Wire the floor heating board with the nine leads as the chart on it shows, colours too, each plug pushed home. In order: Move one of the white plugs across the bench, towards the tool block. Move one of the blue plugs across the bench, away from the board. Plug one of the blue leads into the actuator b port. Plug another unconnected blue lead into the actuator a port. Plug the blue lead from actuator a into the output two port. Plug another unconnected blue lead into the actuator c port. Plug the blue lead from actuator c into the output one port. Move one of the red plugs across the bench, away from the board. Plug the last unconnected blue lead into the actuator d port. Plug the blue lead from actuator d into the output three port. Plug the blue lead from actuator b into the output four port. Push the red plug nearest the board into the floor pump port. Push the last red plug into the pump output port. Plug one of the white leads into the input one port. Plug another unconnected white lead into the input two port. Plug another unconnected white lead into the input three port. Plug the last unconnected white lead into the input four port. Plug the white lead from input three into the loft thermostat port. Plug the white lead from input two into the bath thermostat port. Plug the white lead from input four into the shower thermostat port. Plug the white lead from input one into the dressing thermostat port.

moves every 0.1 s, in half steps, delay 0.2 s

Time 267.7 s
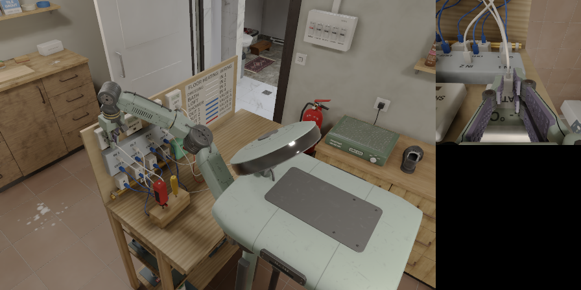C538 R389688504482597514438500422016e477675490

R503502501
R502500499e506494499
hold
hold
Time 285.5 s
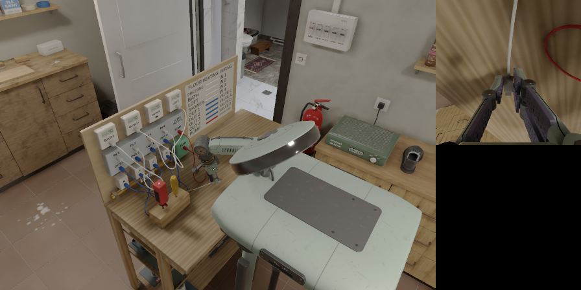C538 R494758522522597513450500587016e568694493

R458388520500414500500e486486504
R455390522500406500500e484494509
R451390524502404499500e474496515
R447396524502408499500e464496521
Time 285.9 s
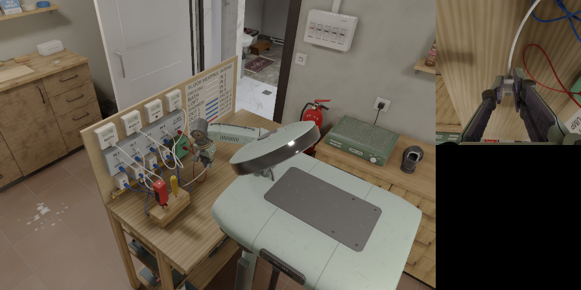C538 R484730525509597524407499538016e565689493

R442400527500412500500e452492525
R437402530500416500500e440488528
R433410532500428500500e427482529
R424414533503438501500e413474525
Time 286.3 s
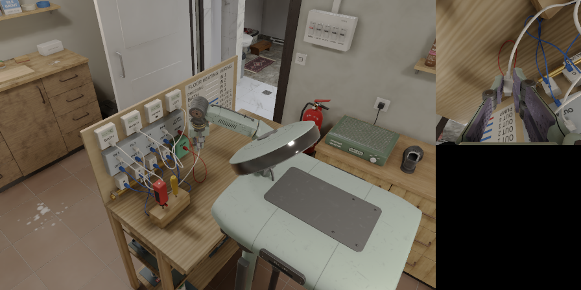C538 R474709530494597525403500478015e558687496

R417428537503458501500e404470519
R410442541503478501500e395464510
R402464546e388470507
R403488547503498501500e394482504
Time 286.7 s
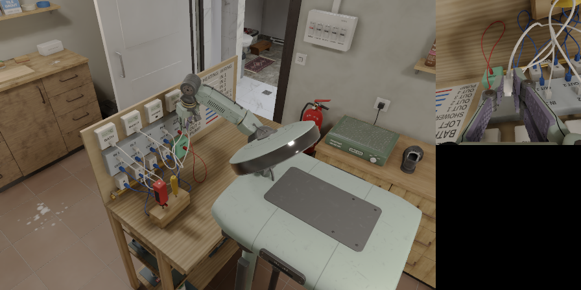C538 R459691537484597519422499437015e540682501

R424506540e420494502
R449514532
R474510520
R491506508
